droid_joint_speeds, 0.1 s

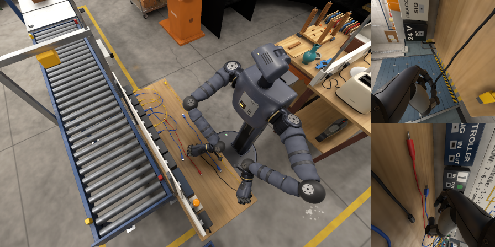R joints 79 -2 -114 93 39 -113 75, 484 -41 56, 8 -76 -64, 99 11 -1, 16, tips 17 25 106, 17 69 108, 6 43 75, -10 40 66, -21 40 59. L joints 105 60 -147 133 23 -99 81, 393 415 86, -11 74 -67, -99 -15 0, 2, tips 18 -35 106, 19 -58 108, 6 -45 63, -10 -43 56, -22 -42 51. Torso joints 767. Base. Camera 742 351 1227, -24 -43 -87, -85 52 -2

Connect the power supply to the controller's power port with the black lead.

[-0.29, 0.03, 0.07, -0.07, -0.30, -0.07, -0.07, 0.80, 0.002, -0.016, 0.007, 0.003, -0.003, 0.010, 0.000, 0.000, 0.000, 0.000, 0.000, 0.000, 0.000, 0.000, 0.000, -0.05, -0.03, 0.01, -0.03, -0.01, 0.00, 0.04, 1.00, 0.000, 0.000, 0.000, 0.000, 0.000, 0.000, 0.000, 0.000, 0.000, 0.000, 0.000, 0.000, 0.000, 0.000, 0.000, 0.014, 0.000, 0.000, 0.00]
